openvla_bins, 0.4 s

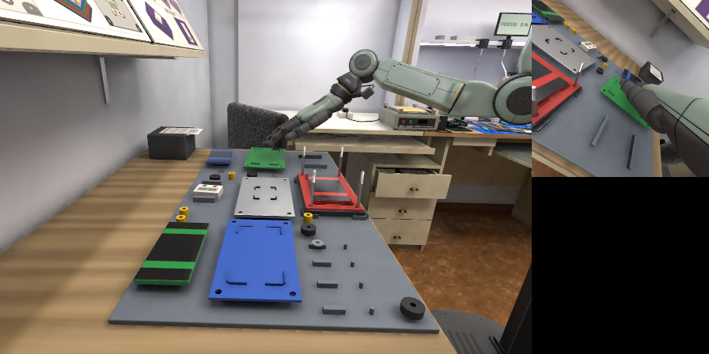R 126 -69 859, -3 93 36, -100 -3 0, 34, tips 69 124 89, 35 172 116, 6 182 124, -23 174 117. Base. Camera 281, 3 -93 -36

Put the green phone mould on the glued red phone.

75 106 126 128 133 130 77 128 128 128 128 128 128 128 129 127 128 128 128 128 128 128
